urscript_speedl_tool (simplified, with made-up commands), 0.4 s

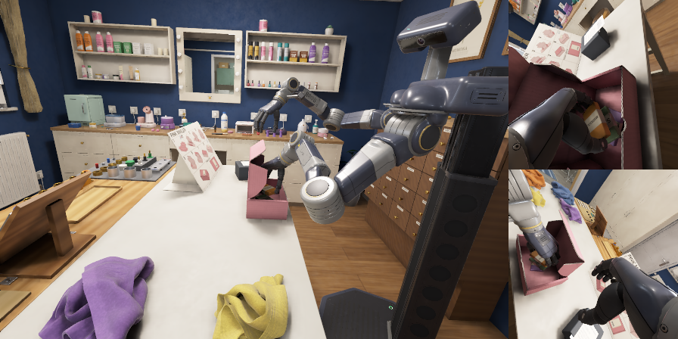R 69 167 1087, -10 99 -1, -76 -9 -65, 73, tips 15 2 124, 21 90 125, 4 91 125, -12 91 122, -27 91 108. L 81 369 891, -19 97 -15, 59 -1 -81, 73, tips 15 -6 125, 21 -95 127, 4 -95 125, -12 -91 122, -27 -92 108. Base. Camera 1251, 1 32 95, 100 -5 0

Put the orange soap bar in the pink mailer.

right: speedl(in_tool([-0.002, 0.104, -0.016, 0.01, -0.02, -0.01]), a=5)
right: rq_move(61)
right: set_thumb([0.000, 0.000, 0.000])
right: set_index([0.000, 0.000, 0.000])
right: set_middle([0.000, 0.000, 0.000])
right: set_ring([0.000, 0.000, 0.000])
right: set_little([0.000, 0.000, 0.000])
left: speedl(in_tool([0.011, -0.003, 0.063, 0.00, 0.00, 0.00]), a=5)
left: rq_move(99)
left: set_thumb([0.000, 0.000, 0.000])
left: set_index([0.000, 0.000, 0.000])
left: set_middle([0.000, 0.000, 0.000])
left: set_ring([0.000, 0.000, 0.000])
left: set_little([0.000, 0.000, 0.000])
set_base([0.000, 0.000, 0.000])
